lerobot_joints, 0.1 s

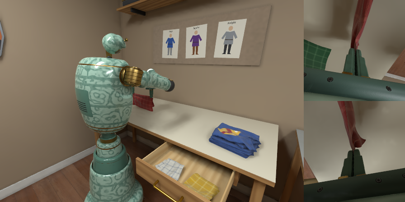R joints 79 12 -72 91 119 -131 26, 468 -19 973, 0 0 -100, 100 9 0, 2. L joints 83 49 -77 112 121 -116 17, 448 215 977, 0 -1 -100, -99 -11 0, 2. Torso joints 332. Base. Camera -505 -884 1320, 72 63 -29, 66 -75 -1
{"right_j1.pos": 78.7, "right_j2.pos": 12.3, "right_j3.pos": -72.0, "right_j4.pos": 91.0, "right_j5.pos": 119.3, "right_j6.pos": -130.7, "right_j7.pos": 26.1, "right_grip.pos": 1, "left_j1.pos": 83.1, "left_j2.pos": 48.6, "left_j3.pos": -77.4, "left_j4.pos": 112.1, "left_j5.pos": 121.1, "left_j6.pos": -116.5, "left_j7.pos": 17.4, "left_grip.pos": 2, "t1.pos": 332.5, "forward.pos": 0.0, "left.pos": 0.0, "turn_left.pos": 0.0}

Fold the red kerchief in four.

{"right_j1.pos": 78.2, "right_j2.pos": 11.6, "right_j3.pos": -70.7, "right_j4.pos": 88.6, "right_j5.pos": 118.7, "right_j6.pos": -131.5, "right_j7.pos": 20.8, "right_grip.pos": 1, "left_j1.pos": 83.5, "left_j2.pos": 48.4, "left_j3.pos": -78.3, "left_j4.pos": 113.1, "left_j5.pos": 120.9, "left_j6.pos": -115.8, "left_j7.pos": 21.6, "left_grip.pos": 4, "t1.pos": 332.5, "forward.pos": 0.0, "left.pos": 0.2, "turn_left.pos": 0.0}
